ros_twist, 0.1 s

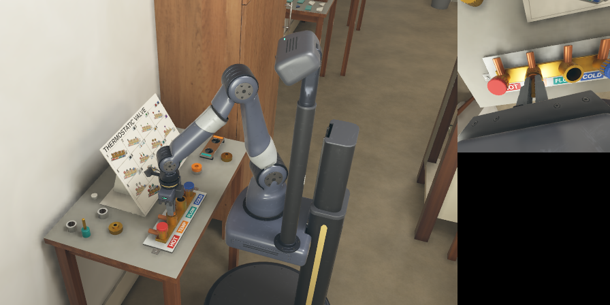R 350 189 73, 0 0 -100, 12 -99 0, 9. Base. Camera -205 1280 1218, 25 -77 -59, -95 -32 3

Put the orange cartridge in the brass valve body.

twist: {linear: {x: 0.000, y: 0.000, z: 0.000}, angular: {x: 0.00, y: -0.02, z: 0.00}}
gripper: {position: 0.028}
cmd_vel: {linear: {x: 0.000, y: 0.000}, angular: {z: 0.00}}
